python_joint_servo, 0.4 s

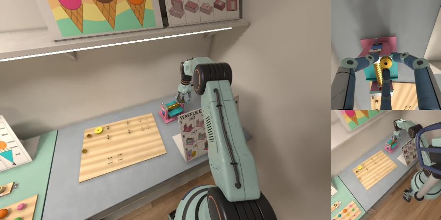R joints 19 53 62 1 62 -170, 613 -217 143, 0 0 -100, -86 50 0, 34, tips 0 -25 147, 21 12 147, -21 13 147. Torso joints 322. Base. Camera 41 178 754, 63 -28 -72, -40 -91 0
arm.servo_j([0.339, 0.923, 1.079, 0.025, 1.076, -2.966])
arm.gripper.move(0.034)
arm.move_thumb(0.000, -0.025, 0.147)
arm.move_index(0.021, 0.012, 0.147)
arm.move_middle(-0.021, 0.013, 0.147)
torso.move(0.322)
base.move(0.000, 0.000, 0.000)

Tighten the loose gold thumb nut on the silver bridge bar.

arm.servo_j([0.339, 0.922, 1.079, 0.025, 1.075, -2.963])
arm.gripper.move(0.009)
arm.move_thumb(0.000, -0.015, 0.145)
arm.move_index(0.013, 0.007, 0.144)
arm.move_middle(-0.012, 0.008, 0.144)
